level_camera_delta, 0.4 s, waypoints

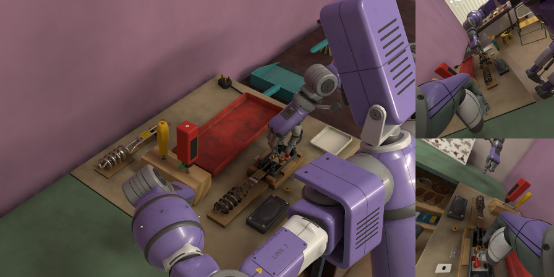R 230 1002 1150, 0 100 -1, -89 0 -46, 12, tips 15 28 124, 15 66 126, 7 44 74, -10 40 66. L -38 945 829, 0 100 0, -49 0 -87, 0, tips 21 -44 80, 17 -46 124, 6 -44 75, -10 -40 66. Base. Camera 1926, 1 64 77, 100 -2 0

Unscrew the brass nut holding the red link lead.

R501522502501500499499t500500500i500500500m500500500r500500499 L500500500500500500500t500500499i499499501m500500501r500500501
